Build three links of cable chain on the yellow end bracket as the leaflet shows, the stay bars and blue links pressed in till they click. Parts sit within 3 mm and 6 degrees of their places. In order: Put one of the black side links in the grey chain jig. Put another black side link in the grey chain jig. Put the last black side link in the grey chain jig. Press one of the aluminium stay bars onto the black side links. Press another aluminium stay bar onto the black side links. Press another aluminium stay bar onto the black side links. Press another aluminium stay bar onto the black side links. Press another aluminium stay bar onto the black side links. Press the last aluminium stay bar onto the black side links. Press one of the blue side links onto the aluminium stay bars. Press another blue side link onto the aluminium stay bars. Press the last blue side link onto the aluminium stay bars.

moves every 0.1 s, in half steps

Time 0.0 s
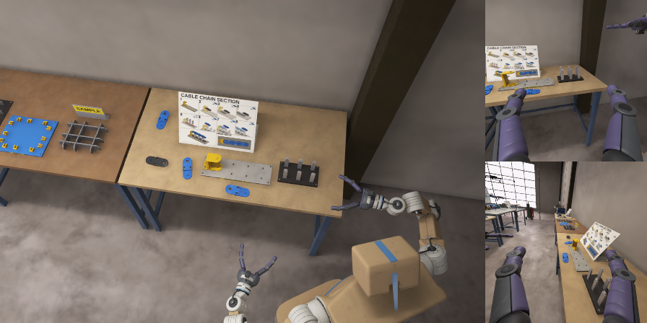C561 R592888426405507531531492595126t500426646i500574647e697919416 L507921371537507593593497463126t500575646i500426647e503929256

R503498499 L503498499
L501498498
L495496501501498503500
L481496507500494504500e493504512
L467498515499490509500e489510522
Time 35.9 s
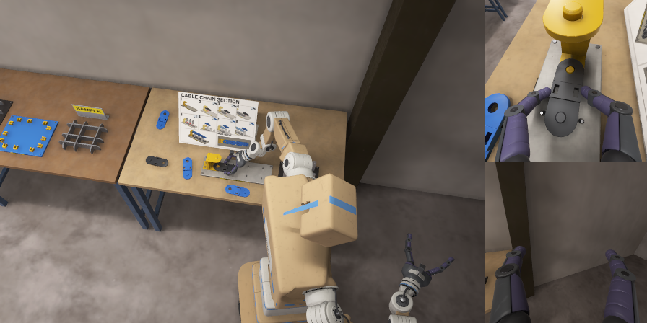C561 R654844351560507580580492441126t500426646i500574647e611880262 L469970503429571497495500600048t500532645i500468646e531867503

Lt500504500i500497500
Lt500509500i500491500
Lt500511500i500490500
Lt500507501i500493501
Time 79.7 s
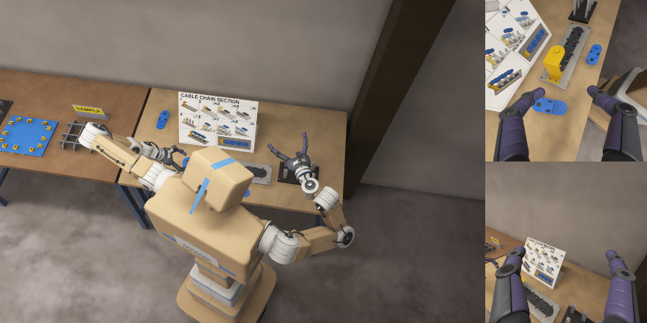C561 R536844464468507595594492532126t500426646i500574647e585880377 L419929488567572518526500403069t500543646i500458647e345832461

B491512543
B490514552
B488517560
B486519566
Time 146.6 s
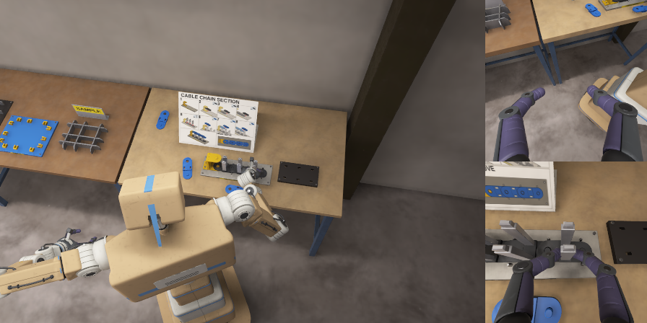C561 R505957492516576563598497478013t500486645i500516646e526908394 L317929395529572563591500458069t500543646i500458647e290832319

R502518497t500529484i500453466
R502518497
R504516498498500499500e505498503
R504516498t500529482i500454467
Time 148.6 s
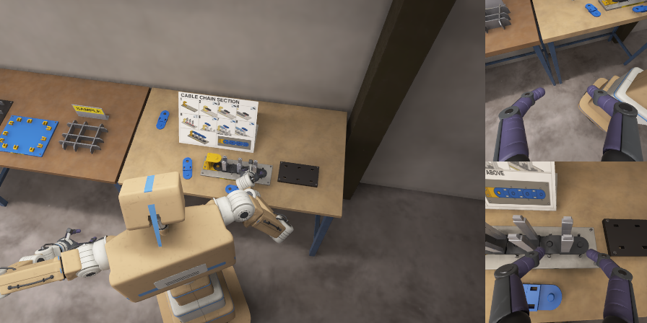C561 R504952485517575564598497478067t500458646i500541647e531904392 L317929395529572563591500458069t500543646i500458647e290832319

R484526483496498500500e501500505
R466532494493500500500e482512522
R443526501489498503500e467520536
R421516506484496504500
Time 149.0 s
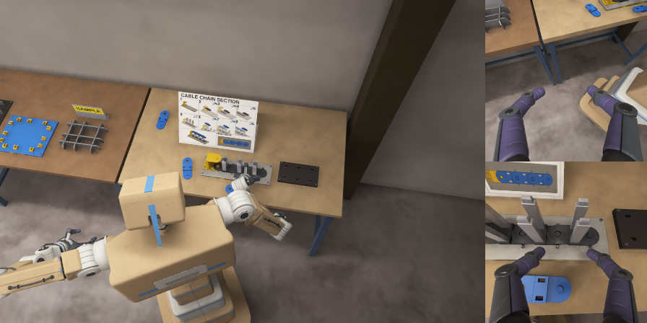C561 R496958484515578560598496480068t500458646i500542647e528906396 L317929395529572563591500458069t500543646i500458647e290832319

R406510509478496505500
R399502512474494505500
R398498511474492505500
R395496511481490505500
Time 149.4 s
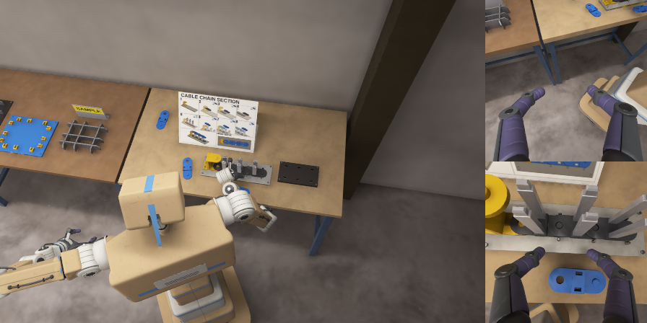C561 R478960486511587548599496484068t500458646i500542647e512912407 L316929395529572563591500458069t500543646i500458647e290832319

R395494511488490504500
R397494512501490503500
R395494511512490503500
R399494512522488502500
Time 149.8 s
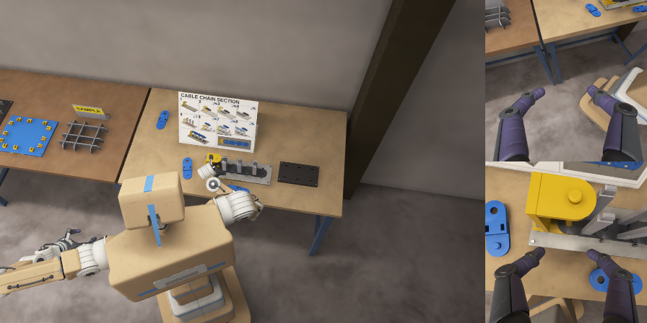C561 R452959489506588546600497492068t500458646i500542647e500911420 L316929395529572563591500458069t500543646i500458647e290832319

R397494515527486502500
R399494520524486503500
R406494525519488504500e438482533
R416494531514490504500e435486522
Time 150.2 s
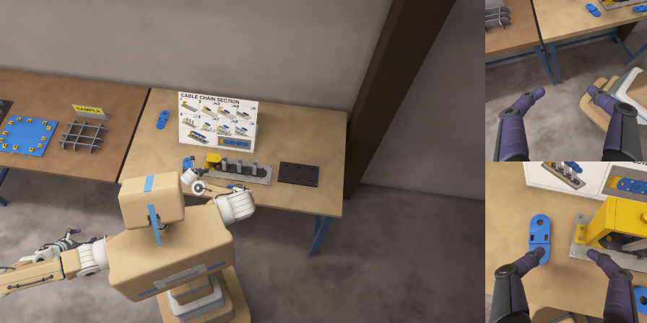C561 R432959493502580560600498500068t500458646i500542647e489906430 L316929395529572563591500458069t500543646i500458647e290832319

R429496536510492503500
R447508533504492505500
R468520525
R487526513
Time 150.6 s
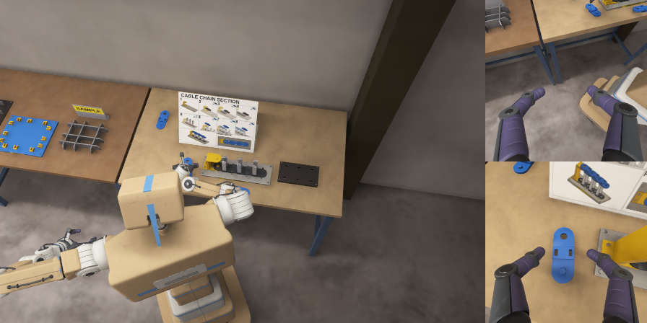C561 R417960502497576564600499505068t500458646i500542647e477905431 L316929395529572563591500458069t500543646i500458647e290832319

R499524506
R503514502
R504504500500498500500
R503500499
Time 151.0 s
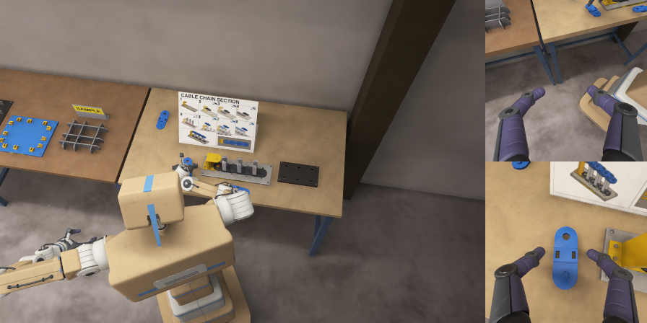C561 R416964503496577564600500506068t500458646i500542647e474904431 L316929395529572563591500458069t500543646i500458647e291832319

hold
hold
R502514497
R502530497
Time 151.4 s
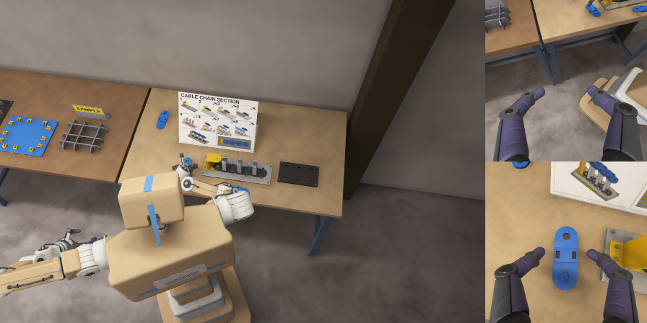C561 R416965503496576564600500506068t500458646i500542647e474905430 L316929395529572563591500458069t500543646i500458647e290832319

R501530498
R502524501
R502520504
R502518504
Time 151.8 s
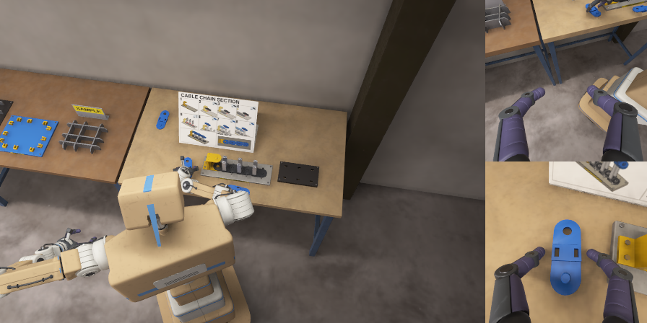C561 R416972503496577564600499506068t500458646i500542647e470904429 L316929395529572563591500458069t500543646i500458647e290832319

R503510502
hold
hold
R504500498
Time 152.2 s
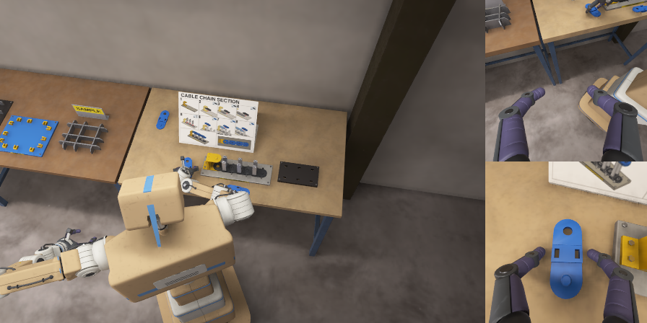C561 R416973504496576565600500506068t500458646i500542646e469904429 L316929395529572563591500458069t500543646i500458647e290832319

R504496498
hold
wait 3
R503496499
hold
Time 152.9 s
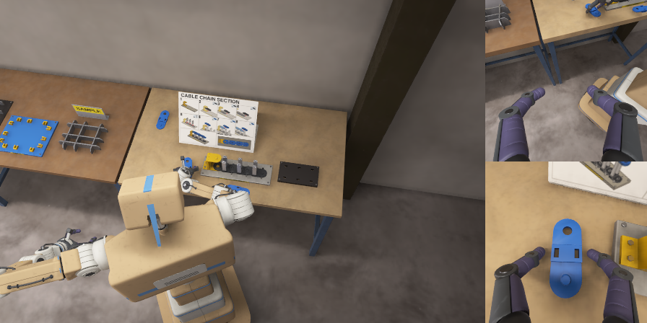C561 R416973504496577564600500506068t500458646i500542647e470904429 L316929395529572563591500458069t500543646i500458647e291832319

hold
R504496498t500505500i500495500
hold
Rt500505500i500495500
Rt500505500i500495500
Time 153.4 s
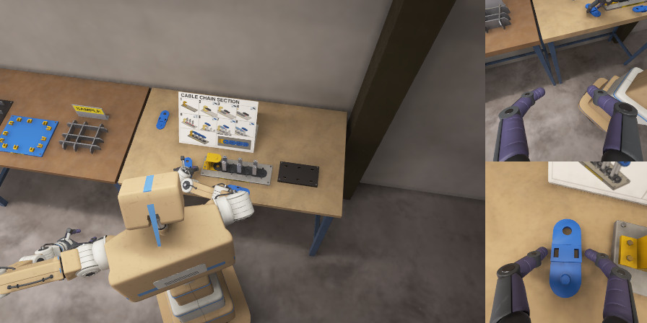C561 R416973504496577564600500506059t500462646i500538647e470904429 L316929395529572563591500458069t500543646i500458647e290832319

Rt500505500i500495500
Rt500505500i500495500
Rt500505500i500495500
Rt500505500i500495500
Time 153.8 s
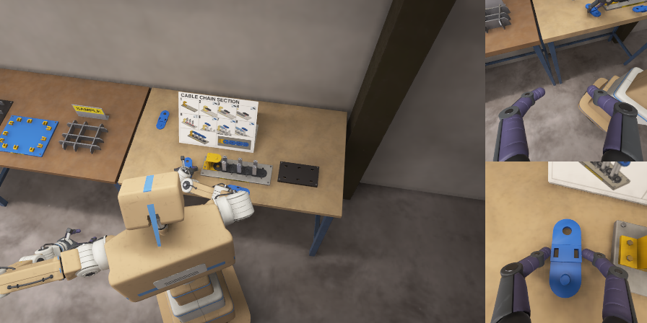C561 R416973504496577564600500506048t500468646i500533647e470904429 L316929395529572563591500458069t500543646i500458647e290832319

Rt500501500i500499500
Rt500513496i500480495
Rt500527490i500462485
Rt500536484i500450474
hold
Rt500535485i500450474
R503498499t500534485
hold
R503500499
hold
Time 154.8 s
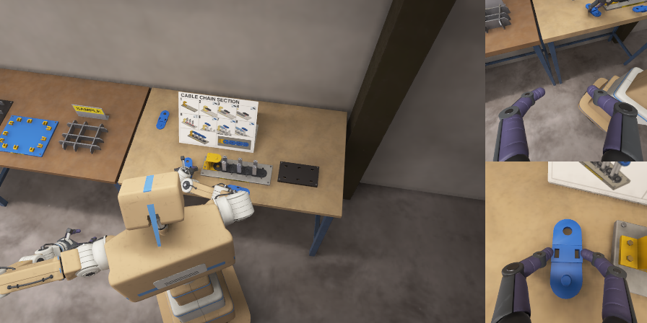C561 R416973504496576564600500506043t500472645i500531646e470904429 L316929395529572563591500458069t500543646i500458647e290832319

hold
hold
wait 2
R504480498
R505462496500498500500e527502509
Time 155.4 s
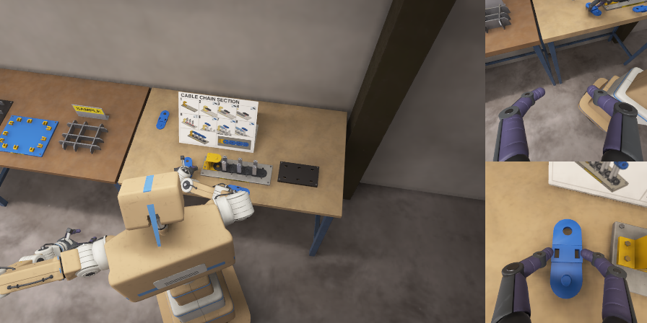C561 R416970504496577564600500507043t500472645i500531646e470904429 L316929395529572563591500458069t500543646i500458647e290832319

R514452492500490500500e550506509
R525450482502482501500
R544462466502474501500
R559472454502468501500
